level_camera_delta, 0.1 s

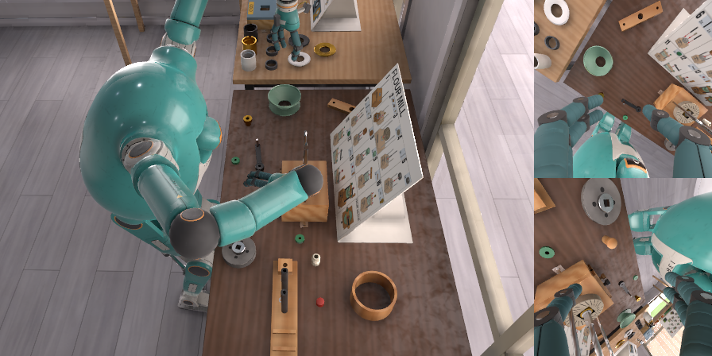R -28 1010 746, -38 80 46, -81 -53 24, 114, tips 0 -66 146, 12 65 146, -12 65 146. L 32 876 1181, 0 100 -1, 54 -1 -84, 54, tips 0 36 145, 12 -35 146, -12 -35 147. Base. Camera 1221, -3 79 62, 100 3 0

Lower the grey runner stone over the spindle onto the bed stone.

R487517491505467487501i500500500m500500500 L500500500500500500501t500501500i500500500m500500500 B500500500
